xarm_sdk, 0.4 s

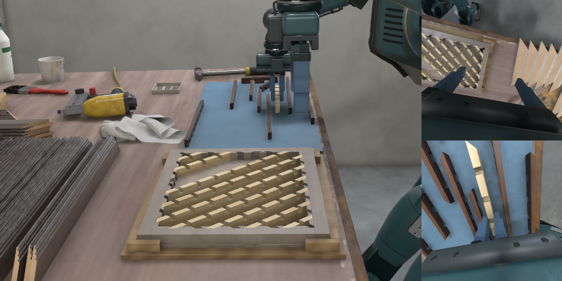R 343 -472 36, 0 0 -100, -100 2 0, 11. L 328 420 266, 0 -1 -100, 1 100 -1, 110. Base. Camera 380 1418 516, 8 -95 -30, -100 -7 -4
right.set_servo_cartesian([342.9, -471.8, 35.6, -179.9, 0.0, -91.0])
right.set_gripper_position(87)
left.set_servo_cartesian([328.1, 419.5, 266.1, -179.6, 0.2, 179.5])
left.set_gripper_position(850)
base.move(0.0, 0.0, 0.0)

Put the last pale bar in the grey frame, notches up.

right.set_servo_cartesian([357.8, -413.1, 90.9, -179.0, 0.0, -76.3])
right.set_gripper_position(0)
left.set_servo_cartesian([328.0, 419.7, 266.1, -179.6, 0.2, 179.5])
base.move(0.0, 0.2, 0.0)
